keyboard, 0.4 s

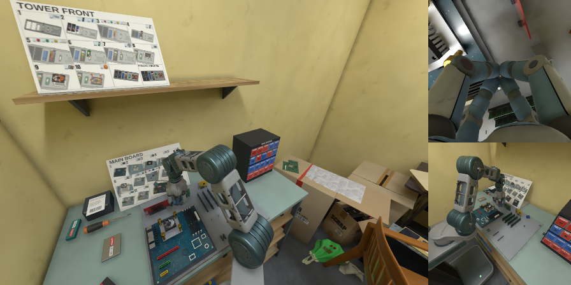R -189 655 525, 0 100 0, 64 0 77, 5, tips 0 -11 156, 12 0 157, 0 13 157, -12 0 157. Base. Camera 739, 0 48 88, 100 0 0

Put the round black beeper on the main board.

> d61 f5 s74 x5
